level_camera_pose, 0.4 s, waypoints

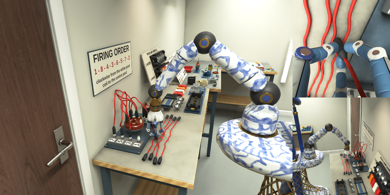R 36 587 919, -1 100 0, -83 -1 55, 13, tips 0 -13 146, 12 7 146, -14 8 146. Base. Camera 623, -1 37 93, 100 3 0
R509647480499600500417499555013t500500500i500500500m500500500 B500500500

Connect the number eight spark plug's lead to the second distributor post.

R509647480499600500417499555025t500528481i466481470m535481470
